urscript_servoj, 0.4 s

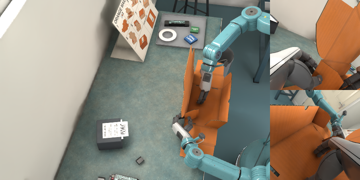R joints 92 36 -92 96 96 -46 -41, 531 -63 817, 17 2 -99, -1 100 2, 77, tips 14 0 124, 21 93 125, 4 92 125. L joints 39 21 -15 78 95 -60 10, 585 101 844, -22 -94 -27, -97 23 -1, 14, tips 16 -35 121, 21 -64 124, 4 -63 123. Torso joints 204. Base. Camera 577 889 2114, 18 -57 -80, -97 -23 -5
servoj([1.5994, 0.6326, -1.6024, 1.6681, 1.6786, -0.8060, -0.7188]) # right
rq_move(50) # right
set_thumb([0.014, 0.000, 0.124]) # right
set_index([0.021, 0.093, 0.125]) # right
set_middle([0.004, 0.092, 0.125]) # right
servoj([0.6845, 0.3704, -0.2548, 1.3667, 1.6546, -1.0449, 0.1668]) # left
rq_move(219) # left
set_thumb([0.016, -0.035, 0.121]) # left
set_index([0.021, -0.064, 0.124]) # left
set_middle([0.004, -0.063, 0.123]) # left
set_torso([0.204])
set_base([0.000, 0.000, 0.0000])

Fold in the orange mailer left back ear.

servoj([1.5628, 0.6405, -1.5975, 1.6491, 1.7020, -0.7851, -0.7692]) # right
rq_move(56) # right
set_thumb([0.015, 0.002, 0.125]) # right
set_index([0.021, 0.092, 0.125]) # right
servoj([0.6099, 0.4678, -0.1579, 1.4392, 1.7362, -1.1013, 0.1676]) # left
rq_move(122) # left
set_thumb([0.016, -0.014, 0.125]) # left
set_index([0.021, -0.085, 0.125]) # left
set_middle([0.004, -0.081, 0.125]) # left
set_base([0.000, 0.000, -0.0001])
